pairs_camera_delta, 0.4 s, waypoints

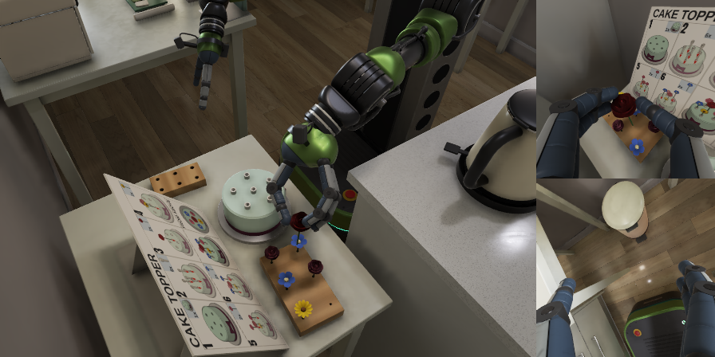R -170 -222 1103, -24 83 51, -17 -55 82, 126, tips 0 -75 146, 12 74 147, -12 74 147. L 48 61 669, -16 97 -19, -91 -8 40, 25, tips 0 21 145, 12 -17 144, -12 -24 147. Base. Camera 730, 0 -64 -77

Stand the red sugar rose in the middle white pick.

R: position x=+0 y=+0 z=+0 index index_x=+0 index_y=+0 index_z=+0 middle middle_x=+0 middle_y=+0 middle_z=+0 | L: position x=-60 y=-81 z=+62 rotation rx=-0.2 ry=+19.9 rz=+24.6 grip=-15 thumb thumb_x=+0 thumb_y=-5 thumb_z=-1 index index_x=+0 index_y=+0 index_z=+0 middle middle_x=+0 middle_y=+10 middle_z=-3 | base forward=+0 left=+0 turn_left=+0.0
